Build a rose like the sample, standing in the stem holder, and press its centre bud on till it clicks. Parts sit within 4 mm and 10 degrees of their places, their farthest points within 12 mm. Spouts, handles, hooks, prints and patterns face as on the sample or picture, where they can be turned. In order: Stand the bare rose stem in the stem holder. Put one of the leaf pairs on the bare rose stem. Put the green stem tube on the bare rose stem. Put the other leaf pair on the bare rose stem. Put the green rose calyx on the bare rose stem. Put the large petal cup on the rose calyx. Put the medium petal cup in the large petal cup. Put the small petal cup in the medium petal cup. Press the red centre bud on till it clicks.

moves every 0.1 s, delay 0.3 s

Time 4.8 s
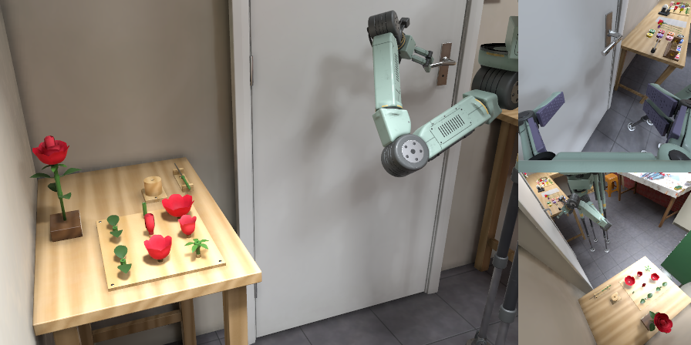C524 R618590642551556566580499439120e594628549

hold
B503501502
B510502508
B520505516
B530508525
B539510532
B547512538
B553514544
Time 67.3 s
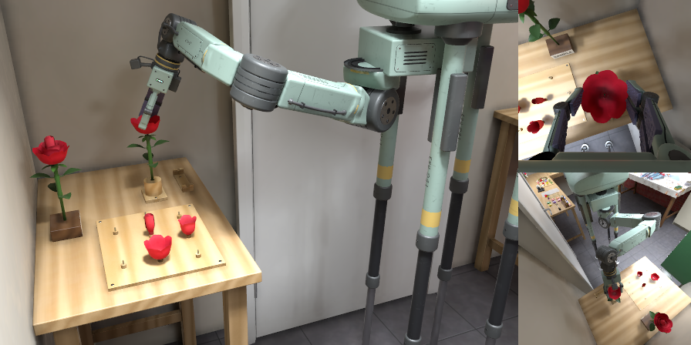C524 R428608569458591498496500600068e503567495

hold
hold
R500500500500500500518
hold
hold
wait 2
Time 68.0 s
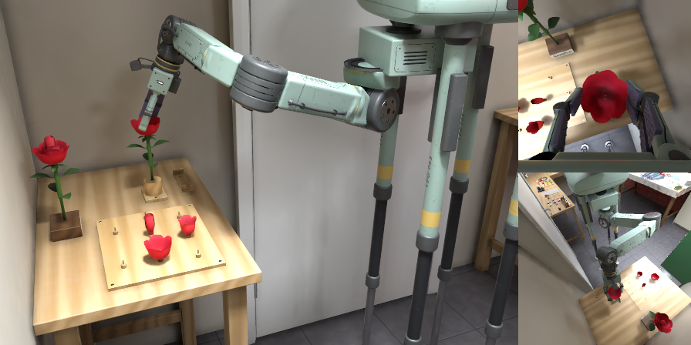C524 R428608569458591498495500600073e503567495

hold
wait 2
R500495500
R500488500
R500479500
R501474496
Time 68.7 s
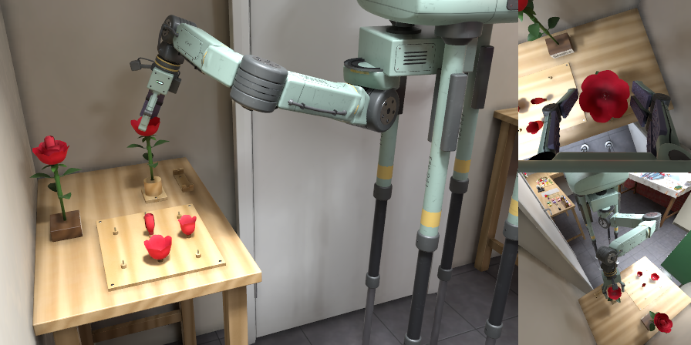C524 R428608569458591498495500600086e503566495

R504478480
R508485461
R510495449500500499500e527508468
R511503447500500498484e528513468
R511511448500501496500e526515471
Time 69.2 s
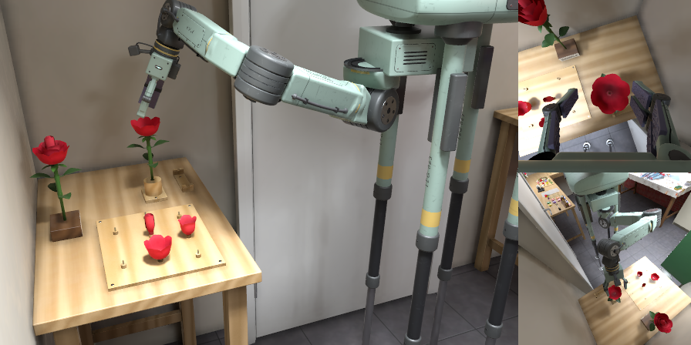C524 R430597561458591498495500600086e508563491

R511518451499502493500
R511525453499503491500
R511530453499504490500
R511531454500504489500
R511530455499504489500
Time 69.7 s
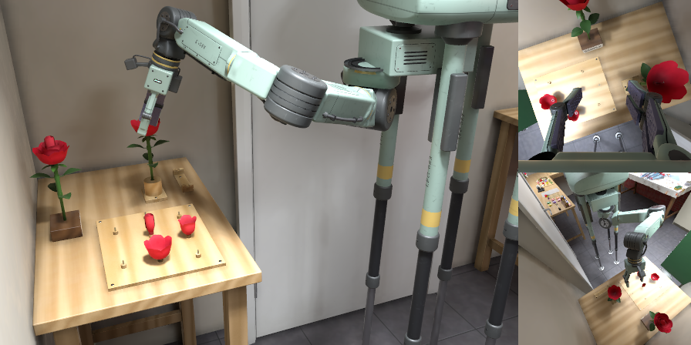C524 R436604534466594499498501600070e522571476

R510531455499504489500
R510531456499504489500
R511531455499504489500
R510531456499504490500
R509529460499503491500
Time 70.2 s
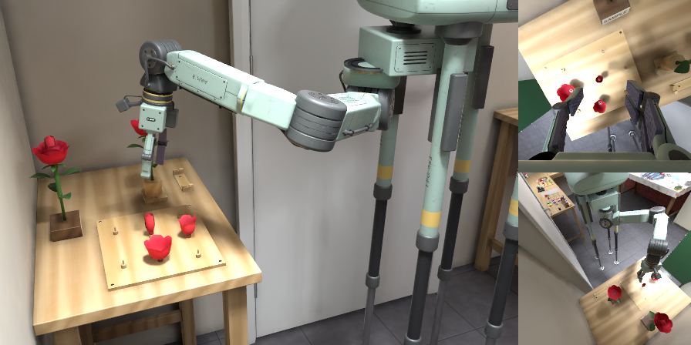C524 R442620510485599500506501600070e530579470

R508528466499502493500
R507526472499501496500
R505523478500501498500e505515496
R503519483
R502515489
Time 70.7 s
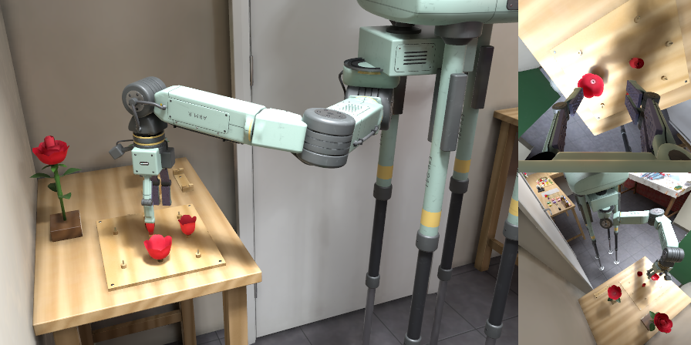C524 R447636491499600500512500599070e534586467

R502507495499500500500
R501502498
hold
hold
hold
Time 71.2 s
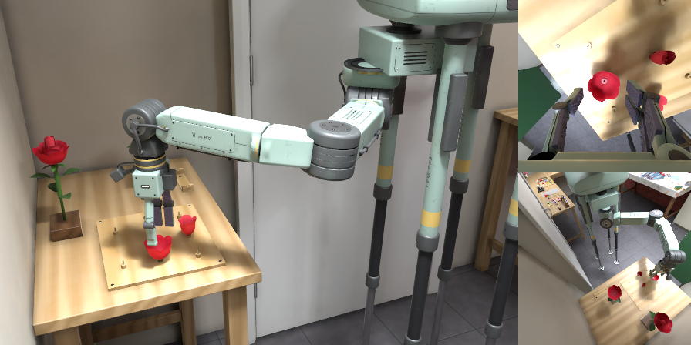C524 R448642485500600500512500599070e536590465

R499505501
R498511501
R498514500
R499512499
R500507500
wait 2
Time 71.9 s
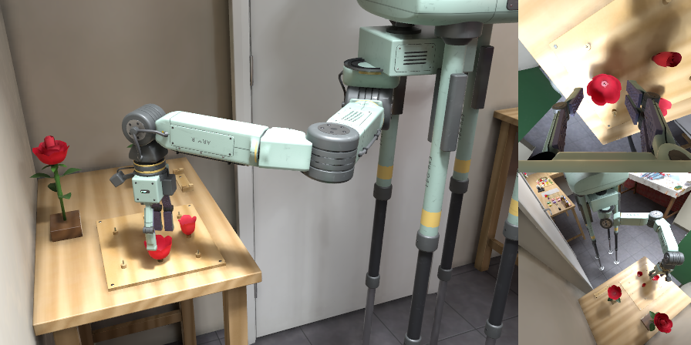C524 R447646485500600500512500599070e535592466

R500500500500500500480
hold
hold
hold
hold
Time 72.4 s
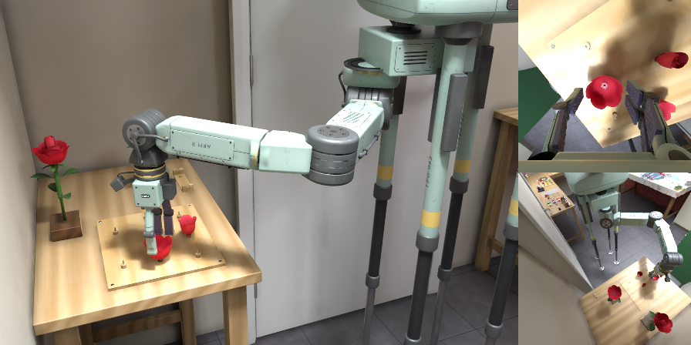C524 R447647485500600500512500599066e535593466

hold
hold
hold
hold
R500494500
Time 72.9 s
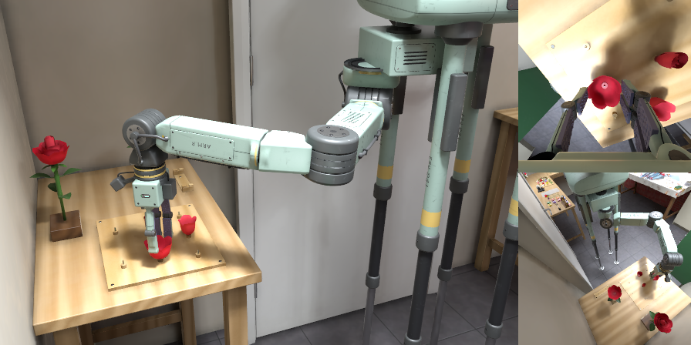C524 R447647485500600500512500599052e535593466

R500486500
R499474505
R498465512
R495462524
R493466535
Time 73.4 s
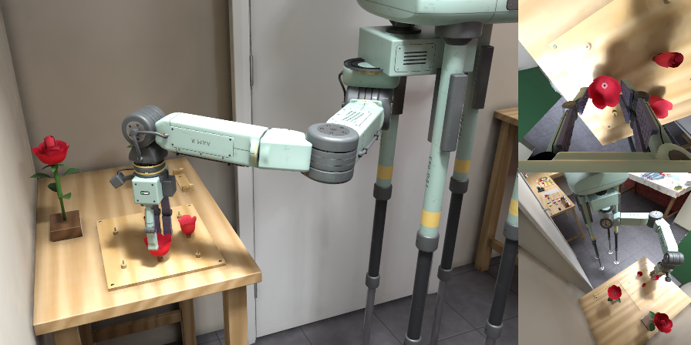C524 R447643485500600500512500599051e535590466

R491468542
R491469543e481471516
R492469543e482468518
R492469542
R491469543
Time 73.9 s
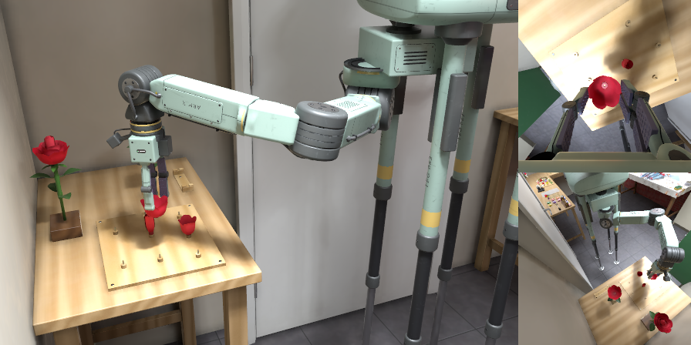C524 R444625502500600500512500599051e526578472

R491469543
R492470543
R491469544
R491472543
R491474545
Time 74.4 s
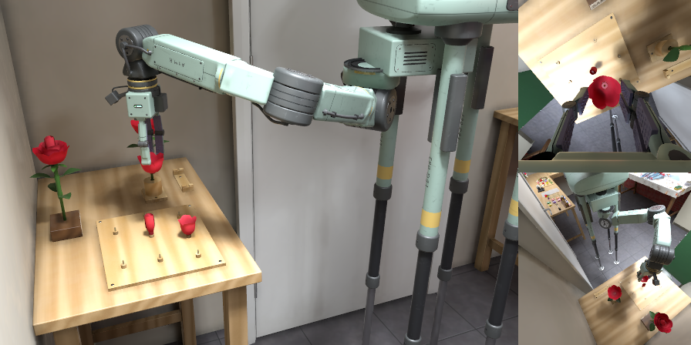C524 R439608524500600499512501599051e515566483

R491481543
R492488542
R492495539
R493498536
R494500528
